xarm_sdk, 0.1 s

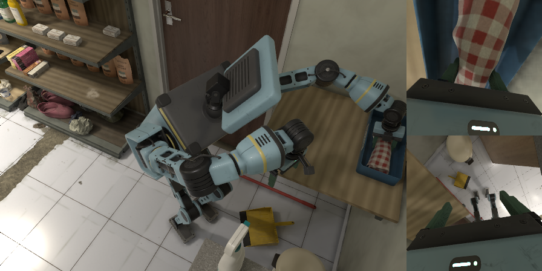R 471 29 228, 0 0 -100, 0 -100 0, 110. L 598 607 33, 17 7 -98, 90 39 18, 60. Base. Camera 748 -564 1137, -49 41 -77, 64 77 0
right.set_servo_cartesian([470.6, 28.8, 228.4, -180.0, 0.0, 0.0])
right.set_gripper_position(850)
left.set_servo_cartesian([598.3, 607.1, 33.1, 169.4, 0.3, 113.1])
left.set_gripper_position(466)
base.move(0.0, 0.0, 0.0)

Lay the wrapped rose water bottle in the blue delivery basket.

right.set_servo_cartesian([470.4, 28.6, 228.6, -180.0, 0.0, 0.0])
left.set_gripper_position(605)
